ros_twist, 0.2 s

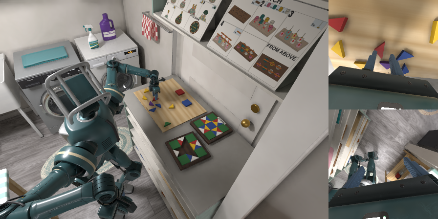R 307 -369 313, 0 0 -100, 0 -100 0, 110. L 237 558 53, -1 0 -100, 58 -81 0, 36. Base. Camera 527 -572 1099, -13 69 -72, 98 19 0

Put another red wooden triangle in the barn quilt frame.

right_twist: {linear: {x: 0.000, y: 0.000, z: 0.000}, angular: {x: 0.00, y: 0.00, z: 0.00}}
right_gripper: {position: 0.110}
left_twist: {linear: {x: -0.028, y: 0.052, z: -0.020}, angular: {x: -0.01, y: 0.00, z: 0.28}}
left_gripper: {position: 0.036}
cmd_vel: {linear: {x: 0.000, y: 0.000}, angular: {z: 0.00}}
